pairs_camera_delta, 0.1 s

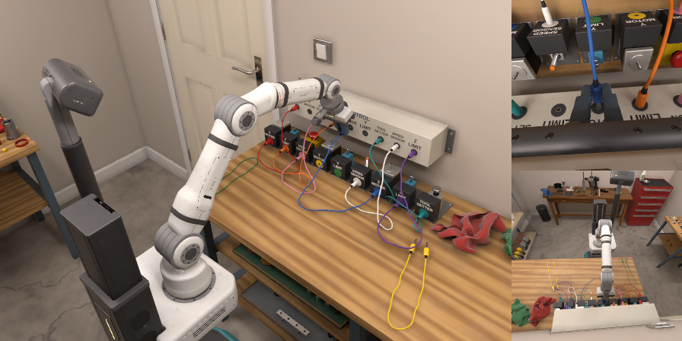R 309 -141 1700, 36 56 75, -70 -37 62, 14. Base. Camera 1110, -9 -80 -59

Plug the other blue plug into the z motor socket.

position x=+6 y=-3 z=+4 rotation rx=+0.0 ry=-0.1 rz=+0.0 grip=-14 | base forward=+0 left=+0 turn_left=+0.0
